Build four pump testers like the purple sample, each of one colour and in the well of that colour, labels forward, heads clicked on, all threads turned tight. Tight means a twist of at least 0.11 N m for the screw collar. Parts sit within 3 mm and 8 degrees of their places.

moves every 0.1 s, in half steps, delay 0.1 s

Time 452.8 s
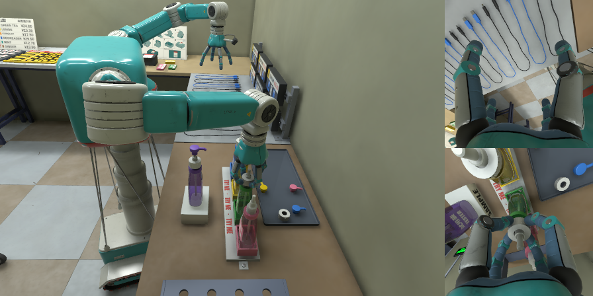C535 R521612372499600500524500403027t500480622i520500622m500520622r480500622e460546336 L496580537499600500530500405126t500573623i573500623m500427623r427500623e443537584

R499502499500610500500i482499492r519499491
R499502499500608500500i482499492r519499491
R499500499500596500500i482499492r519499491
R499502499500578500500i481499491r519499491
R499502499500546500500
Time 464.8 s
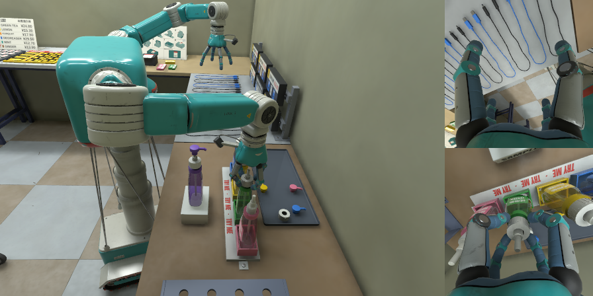C535 R521613371499600500575500566041t500473623i527500623m500527623r473500623e460547336 L496580536499600500530500405126t500573623i573500623m500427623r427500623e443537584

R499498499500396500500
R499498499500406500500
R499496499500424500500
R497496500500456500500
hold
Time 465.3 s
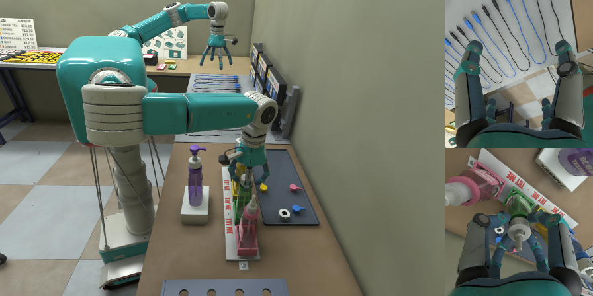C535 R521613371499600500510500600041t500473623i527500623m500527623r473500623e460547335 L496580536499600500530500405126t500573623i573500623m500427623r427500623e443537584

R500498500500498500500
hold
Rt500505500i496500500m500495500r504500500
Ri495500500m500494500r505500500
Rt500505500r505500500
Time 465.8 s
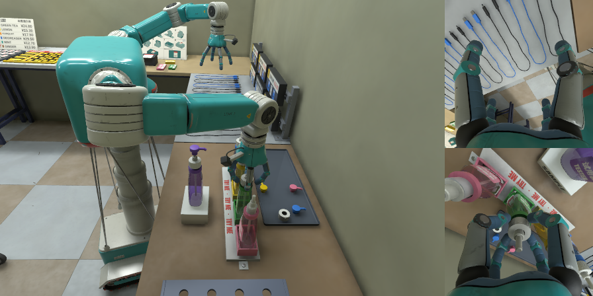C535 R521613371499600500509500600034t500476623i524500623m500524624r476500623e460547336 L496580536499600500530500405126t500573623i573500623m500427623r427500623e443537584

Rt500505500i495500500m500494500r505500500
Rt500501500i495500500m500499500r505500500
Ri500500499r503500500
Rt500507497i492500497m500490496r508500497
Rt500512495i485500493m500483492r515500493
R497498500500506500500t500514494i482500492m500481491r517500491
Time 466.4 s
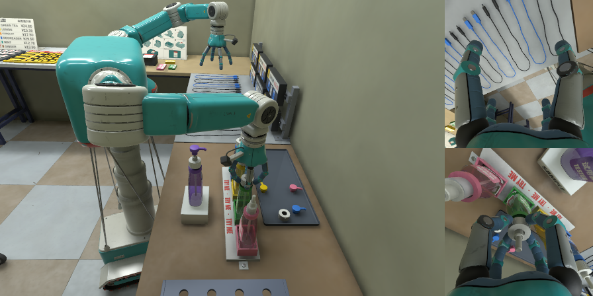C535 R521613371499600500509500600029t500479623i522500623m500521624r480500624e460547336 L496580536499600500530500405126t500573623i573500623m500427623r427500623e443537584

R497498500500530500500t500511495i486500494m500485493r513500493
R499496499500560500500r513500494
R500496500500582500500
R500498500500596500500t500510496
R499498499500602500500
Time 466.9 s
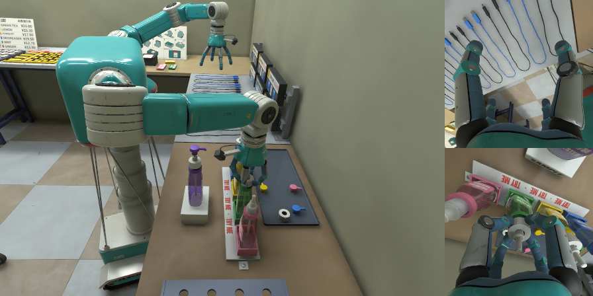C535 R521613371499600500555500584028t500480623i521500623m500521623r480500623e460547335 L496580536499600500530500405126t500573623i573500623m500427623r427500623e443537584

R499498499499604499500
R497498500499604499500
R499498501500604500500
R500498500500604500500
R499498499500604500500
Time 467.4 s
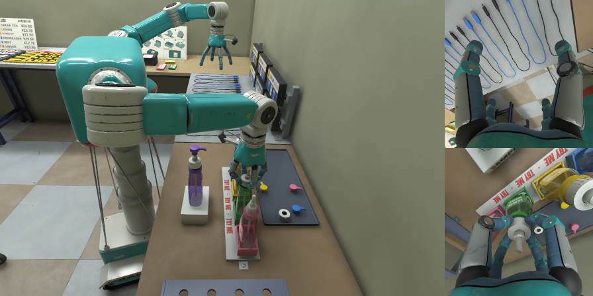C535 R521613371499600500600501501028t500479623i521500623m500521623r480500623e460547336 L496580536499600500530500405126t500573623i573500623m500427623r427500623e443537584

R499498499500602500500
R499498499500604500500
R497498500499604499500
R497498500499602499500t500512495i484500493m501483492r515500493
R500498500500592500500t500513494i482500492m501481491r517500492
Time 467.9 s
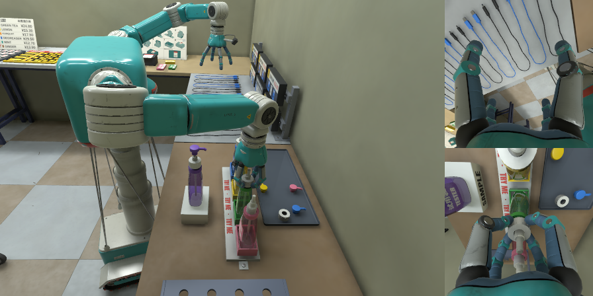C535 R521613371499600500558500418028t500479623i521500623m500520623r480500623e460547335 L496580536499600500530500405126t500573623i573500623m500427623r427500623e443537584

R501498499501576499500t500514493i480500491m501480490r519500491
R500498500501546499500m501480490
R499500499500518500500i480500490m501479490r518500491
Rm501479490
R499498499
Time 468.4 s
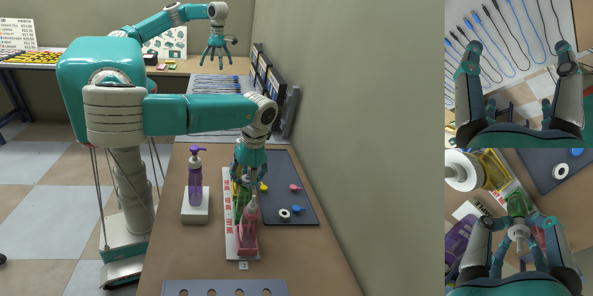C535 R521613371499600500517501401027t500480623i521500623m500520623r480500623e460547335 L496580536499600500530500405126t500573623i573500623m500427623r427500623e443537584

R500498500500504500500
R500498500500518500500
R499498499500534500500
R499498499500540500500
R500498500499538499500
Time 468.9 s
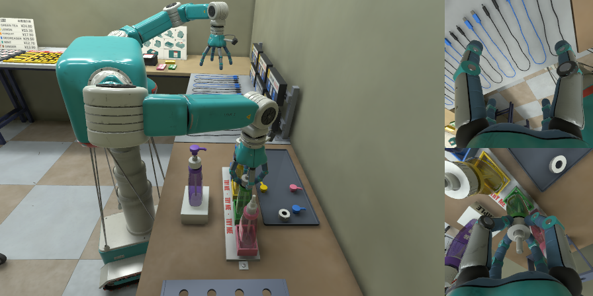C535 R521613371499600500498500400027t500480623i521500623m500520623r480500623e460547335 L496580536499600500530500405126t500573623i573500623m500427623r427500623e443537584

R500498500499526499500
hold
hold
R499498499500486500500
R499498499500468500500
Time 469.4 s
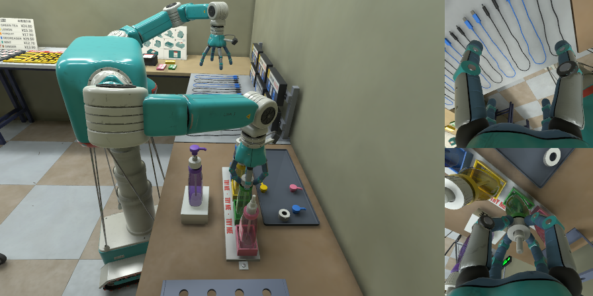C535 R521613371499600500493500400027t500480623i520500623m500520623r480500623e460547335 L496580536499600500530500405126t500573623i573500623m500427623r427500623e443537584

R499498499500462500500
R499498499500462500500
R500496500500476500500t500510496i488500495m501486494r513500494
Rm501486494
Rm501486494
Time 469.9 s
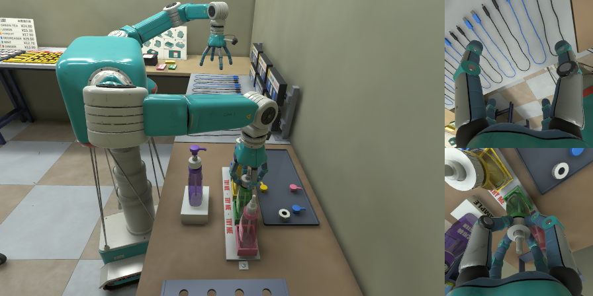C535 R521613371499600500518500402028t500479623i521500623m500520623r480500623e460548335 L496580536499600500530500405126t500573623i573500623m500427623r427500623e443537584

R497498500
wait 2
Rt500505498i494500498m500493498r506500498
Rt500499500i501500500m500500501r499500500
Rt500498500i502500500m500501500r498500500
Rt500497500i503500500m500503500r497500500
Rt500497500i503500500m500504499r497500500
Rt500492500i508500500m500509499r492500500
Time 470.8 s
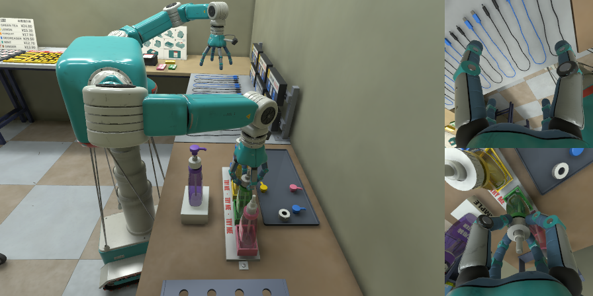C535 R521613371499600500518500402033t500476623i523500623m500523624r477500623e460547335 L496580536499600500530500405126t500573623i573500623m500427623r427500623e443537584

hold
Rr494500500
hold
hold
R500478500
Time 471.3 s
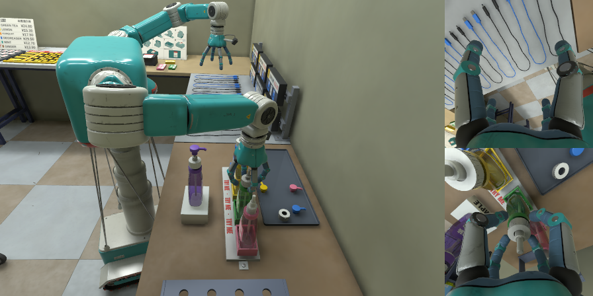C535 R521613371499600500518500402049t500469623i531500623m500531623r469500623e460547335 L496580536499600500530500405126t500573623i573500623m500427623r427500623e443537584

R500450500
R500432500501492499500
R501430501500484500500
R521442502500478500500
R551464502501476501500
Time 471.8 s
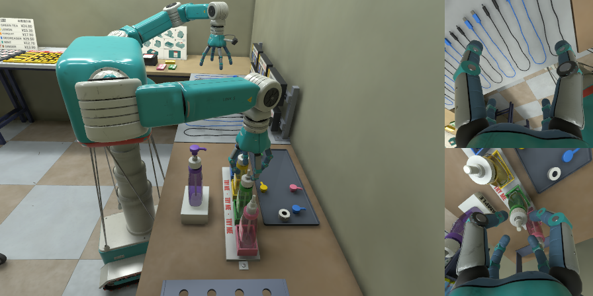C535 R522599372499600500526500403049t500469623i531500623m500531623r469500623e461546336 L496580536499600500530500405126t500573623i573500623m500427623r427500623e443537584

R572488502501474501500e570550523
R585506504500470500500e578550535
R573528503499470499500
R552554504499472499500
R541578500499468499500
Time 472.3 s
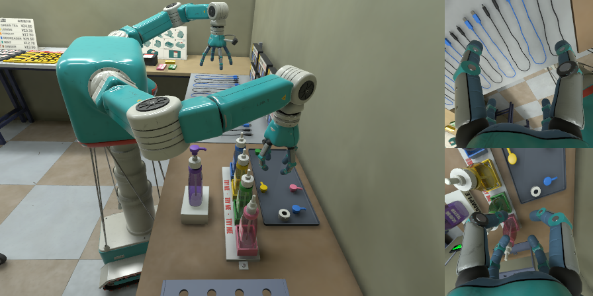C535 R542601372499600500551501414049t500469623i531500623m500531623r469500623e478559343 L496580537499600500530500405126t500573623i573500623m500427623r427500623e443537584

R538598500499464499500
R535608500500462500500
R535606500500462500500
R530588500500468497500
R520562501500478497500
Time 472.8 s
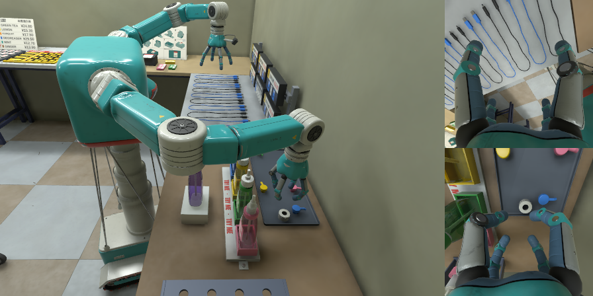C535 R552628373499600500576501436049t500469623i531500623m500531623r469500623e485573349 L496580536499600500530500405126t500573623i573500623m500427623r427500623e443537584

R510532499499488499500
R503512500500494500500
hold
hold
hold
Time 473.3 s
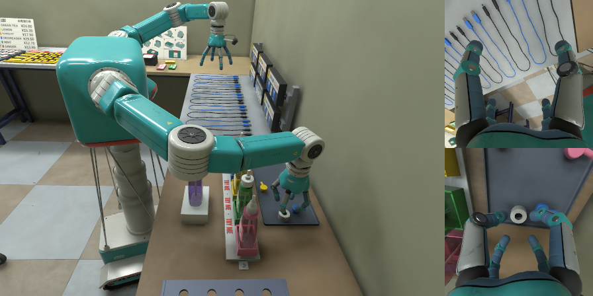C535 R555635373499600500582501442049t500469623i531500623m500531623r469500623e486576351 L496580536499600500530500405126t500573623i573500623m500427623r427500623e443537584

hold
R497516503
R498536507
R498544504
R499538501
R499532501
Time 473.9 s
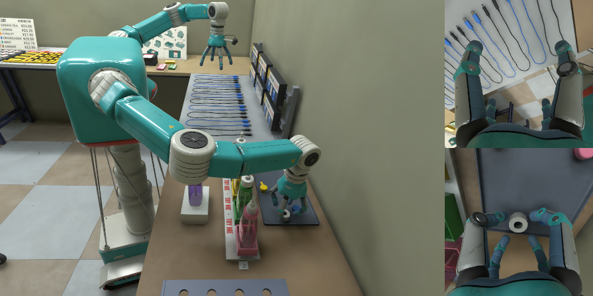C535 R555644374499600500582501442049t500469623i531500623m500531623r469500623e487580352 L496580536499600500530500405126t500573623i573500623m500427623r427500623e443537584

R499526499
R499514499
hold
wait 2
Rt500506500i495500500m500495500r505500500
hold
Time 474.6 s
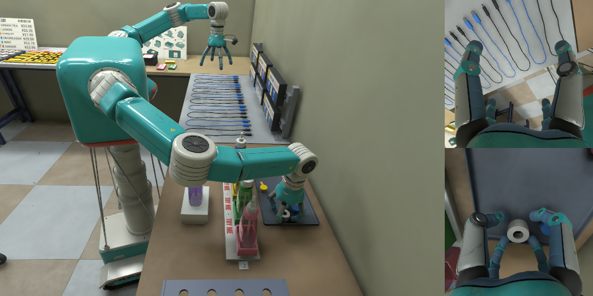C535 R555648374499600501582501442049t500469623i531500623m500531623r469500623e487582353 L496580536499600500530500405126t500573623i573500623m500427623r427500623e443537584

Rt500506500r505500500
Rt500506500i495500500m500495500r505500500
Rt500506500i495500500m500495500r505500500
Rt500506500i495500500r505500500
Rt500506500i495500500m500495500r506500500
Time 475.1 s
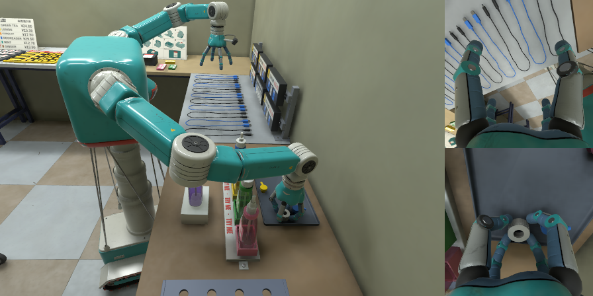C535 R555648374499600501582501442032t500479624i523500623m500524623r476500624e487582353 L496580536499600500530500405126t500573623i573500623m500427623r427500623e443537584

Rt500501500i495500500m500500499r501500500
Rt500500499i495500500m500500499r500500499
Rt500512495i487500494m500484494r516500493
Rt500522489i475500486m500472486r529500484
Rt500521488i475500484m500471485r530500483
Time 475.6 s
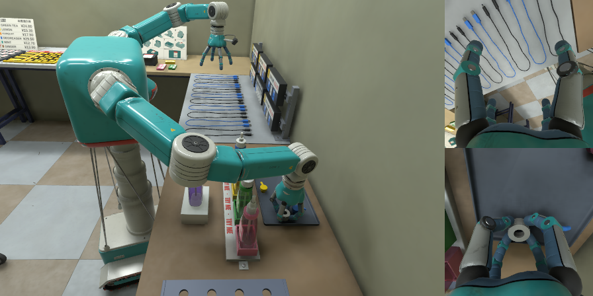C535 R555648374499600501582501442027t500483623i518500623m500523623r478500623e487582353 L496580536499600500530500405126t500573623i573500623m500427623r427500623e443537584

R497484500499492499500t500519489
R499460501499476499500i477500486
R500436500501450499500i478500487m499471484
R499422499501420501500m499471484
R496418498500400500500e498458491
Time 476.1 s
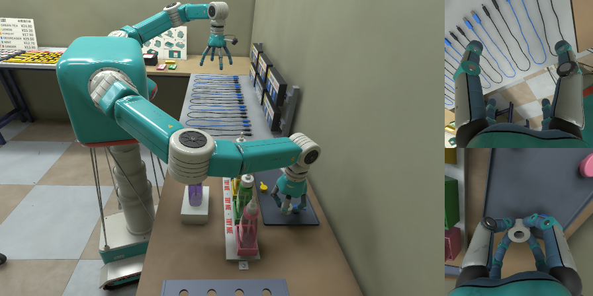C535 R555636374500600500597500476027t500483623i517500622m500523623r478500623e486577351 L496580536499600500530500405126t500573623i573500623m500427623r427500623e443537584

R494416497500392500500t500519489i476501486m499470483r531501482e499458493
R490416492500392500500t500522487i473501483m499467480r534501479e493458490
R486418488500392500500t500524485i471501480m499464477r537501475
R478422482499390501500t500525484i469501478m499463475r538501473
R469428475499390501500i469501478m499463475r538501473
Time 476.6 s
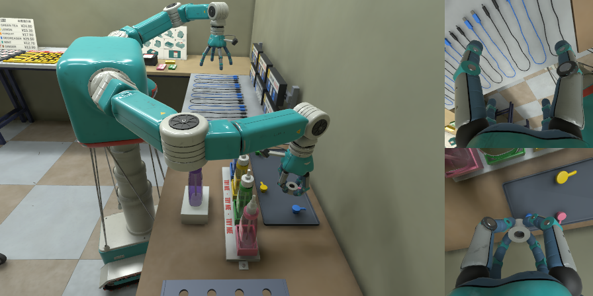C535 R552615371500600500571500570026t500484623i517500622m500523623r478500623e483566347 L496580536499600500530500405126t500573623i573500623m500427623r427500623e443537584

R459434467500392500500i469501478m498463475r538501473
R455440463501392501500i470501478m498463475r538501473
R452446460500392500500i470501478m498463475r538501473
R450450457500392500500i470501478m498463475r538501473
R447452454500390500500i470501479m498463475r538501473
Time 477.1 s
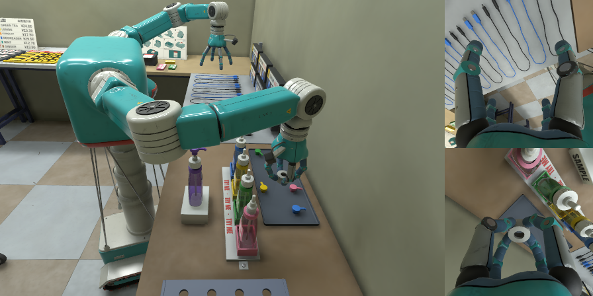C535 R539599361500600500478500597026t500484623i517500622m500523623r478500623e471555339 L496580536499600500530500405126t500573623i573500623m500427623r427500623e443537584

R444456454500390500500i470501479m498463475r538501473
R444460454499394501500t499524484i470501479m498463475r538501473
R444462454499394501500t499524484i470502479m497463475r538501473
R454470461500410500500t499524484i470502479m497463475r538502473
R466478472500436500500t499524484i470502479m497462474r538502473
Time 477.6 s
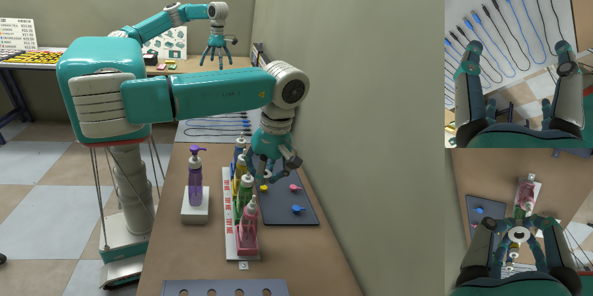C535 R525589349500600500407500537026t500484623i517500622m500523623r478500623e454540336 L496580536499600500530500405126t500573623i573500623m500427623r427500623e443537584

R481486485500464500500t499522487i473502482m497465478r535502477
R493494493500484500500t499517491i479502488m496471484r530502483
Rt499517491i479502488m496471484r530502483
Rt499517491i479502488m496471484r530502483
Rt499518490i479502488m496471484r530502482
R500512500500496500500t499518490i479502488m496471484r530502482
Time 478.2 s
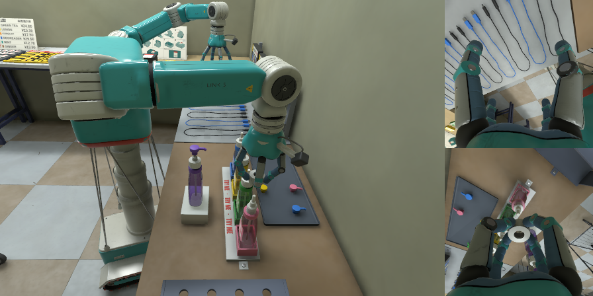C535 R523588347500600500402500521027t500483623i517500622m500523623r478500623e451537336 L496580536499600500530500405126t500573623i573500623m500427623r427500623e443537584

R501538501500484500500t499518490i479503488m496471483r530502482
R503562503500474500500t499517490i479503488m496471483r531502482
R500574503500470500500t499517490i479503488m496470483r531502482
R499568501500474500500t499517490i479503488m496470483r531503481
R497550500500484500500t499517490i479503488m496470483r531503481
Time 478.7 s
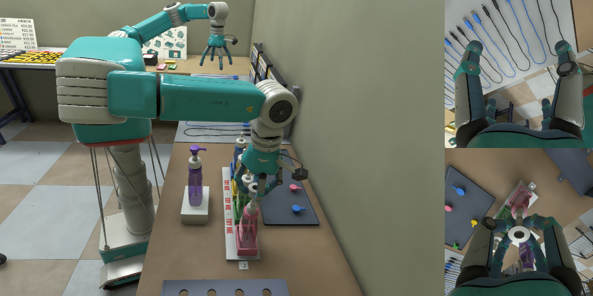C535 R523603348499600500400499502027t500483623i517500622m500523623r478500623e453540336 L496580536499600500530500405126t500573623i573500623m500427623r427500623e443537584

R499536499t499517490i480503488m496470483r531503481
R499528499500498500500t499517490i480503488m496470483r531503481
R499520499t499517491i480503489m496470483r531503481
R500508500t499517491i480503489m496470483r531503481
Rt499518490i478503487m496469481r532503480
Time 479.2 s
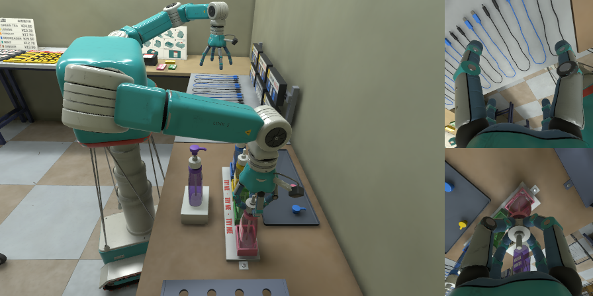C535 R523611348499600500400499496027t500483623i518500622m500523623r478500623e454541335 L496580536499600500530500405126t500573623i573500623m500427623r427500623e443537584

Rt499521488i475503484m496466478r535503476
Rt499523486i472503481m496463475r538502473
R497502500500518500500t499521488i475503485m496467480r534503479
R497502500500552500500t499518490i478503488m495470483r531503482
R496502498500582500500t499516491i481503489m495472485r528503484
R496502498500602500500t499515493i482503491m495474487r527503486
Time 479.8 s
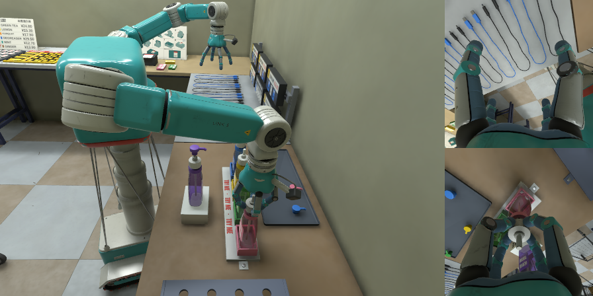C535 R523611348499600501402499522026t500483623i518500622m500523623r478500623e454541335 L496580536499600500530500405126t500573623i573500623m500427623r427500623e443537584

R496502498500612500500t499514493i484503492m495475488r526503487
R496502498500618500500t499514493i485503492m495476488r525503487
R494502500500618500500t499513494i486503493m495477489r524503488
R493502501500618500500t499513494i486503493m495477489r524503488
R494502503500618500500t499513494i487503494m495478489r523503488
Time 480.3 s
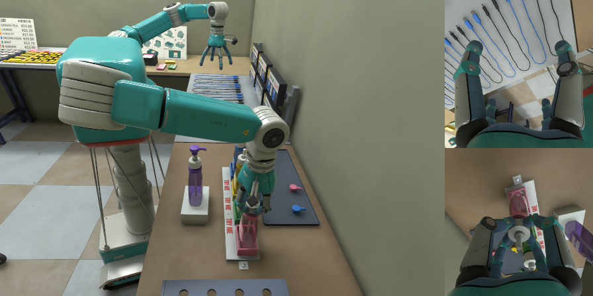C535 R522611347500600500471499596027t500483623i518500622m500523623r478500623e453540336 L496580536499600500530500405126t500573623i573500623m500427623r427500623e443537584

R497502503500616500500t499512494i487503494m495478489r523503488
R497502503501616501500t499512494i487504494m494478489r523503488
R497502503501618501500t499512494i487504494m494478489r523503488
R498502504500618500500t499512494i488504494m494478489r523503488
R498502504500618500500t499512495i488504495m494478490r523503489
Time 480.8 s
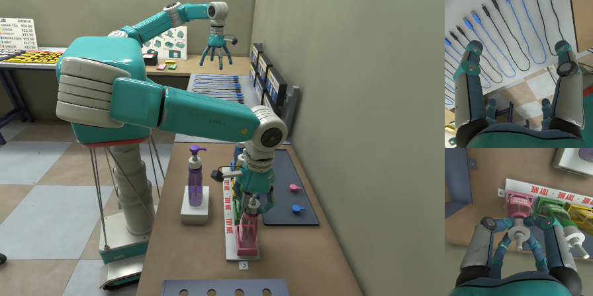C535 R521611348499600500571500570027t500483623i518500622m500523623r478500623e453539336 L496580536499600500530500405126t500573623i573500623m500427623r427500623e443537584

R500502503500618500500t499512495i488504495m494478490r523503489
R500502503503618500500t499512495i488504495m494478490r523503489
R500502503503616500500t499512494i488504494m494478489r523503488
R503502503500616500500t499512494i488504494m494478489r522504488
R504502502500618500500t499512495i488504495m494478490r522504489
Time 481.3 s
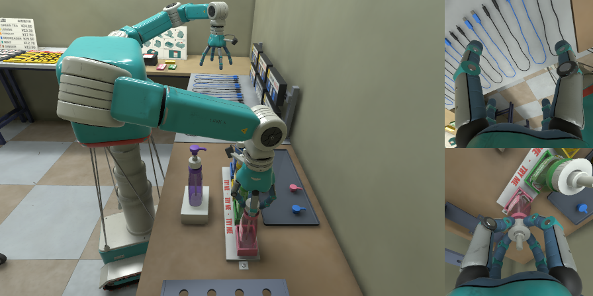C535 R522611349499600500595501470027t500483623i518500622m500523623r478500623e453540336 L496580536499600500530500405126t500573623i573500623m500427623r427500623e443537584

R503502500500618500500t499512495i488504495m494478490r522504489
R501502499500618500500t499512495i488504495m494478490r522504489
R501502499501618499500t499512494i488504494m494478489r522504489
R503502497501618499500t499512494i488504494m494478489r522504489
R503502497500616500500t499512494i488504494m494478489r522504489
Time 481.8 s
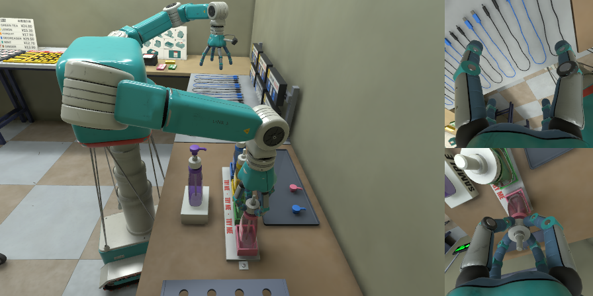C535 R523611349500600500517500401027t500483623i519500622m500523623r478500623e454540336 L496580536499600500530500405126t500573623i573500623m500427623r427500623e443537584

R502502496500618500500t499511495i488504495m494478490r522504489
R502502496500618500500t499511495i488504495m494478490r522504489
R499502496500610500500t499511495i489504495m494478490r522504489
R499502496500596500500t499511495i488504495m494478490r522504489
R499502496500568500500t499511495i488504495m494478490r522504489
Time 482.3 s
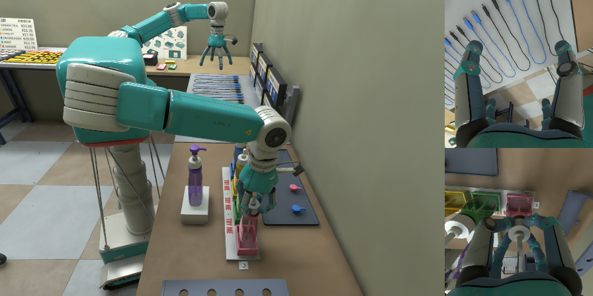C535 R523612348499600500423499436027t500483623i519500622m500523623r478500623e455541336 L496580536499600500530500405126t500573623i573500623m500427623r427500623e443537584

R499502499500532500500t499511495i488504495m494478490r522504489
Rt499511495i488504495m494478490r522504489
Rt499511495i488504495m494478490r522504489
Rt499511494i488504494m494478489r522504489
Rt499506498i494502498m497489496r512502496
Rt500501500i499500500m500499500r501500500
Rt500499500i502500500m500501500r499500500
Rt500497500i503500500m500502500r498500500
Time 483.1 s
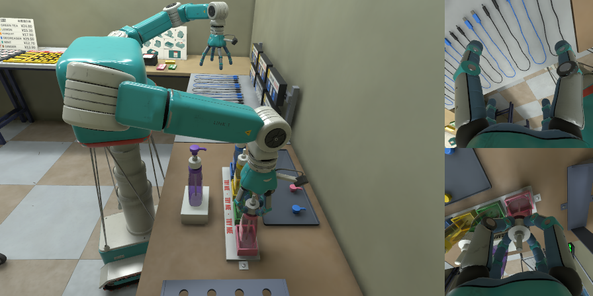C535 R523612348499600500411499454030t500482624i520500623m500525623r476500624e455541336 L496580536499600500530500405126t500573623i573500623m500427623r427500623e443537584

Rt500496500i504500500m500503500r497500500
R499498499t500491500i506500500m500506500r494500500
Rt500493500m500505500
Rm500501500r499500500
Rm500498500
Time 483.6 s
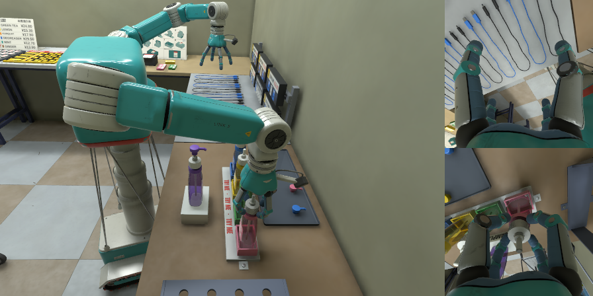C535 R523612348499600500411499454044t500473624i526500623m500530623r471500624e455541336 L496580536499600500530500405126t500573623i573500623m500427623r427500623e443537584

Ri501500501m500497500
R500496500501482499500
R499498501500450500500
R497498500500420500500
R497498500500398500500
R497496500500388500500
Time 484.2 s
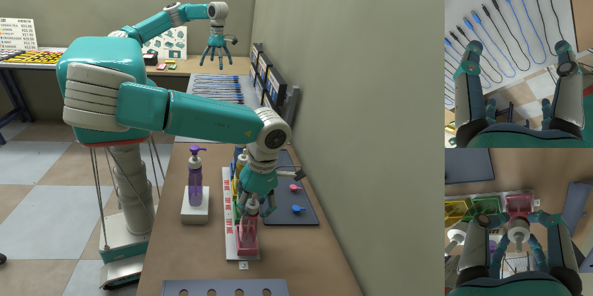C535 R523612348499600501440500420042t500473624i527500624m500527623r472500624e454541336 L496580536499600500530500405126t500573623i573500623m500427623r427500623e443537584

R497496500500384500500
R497498500500384500500
R497498500500384500500
R497496500500384500500
R497496500500384500500
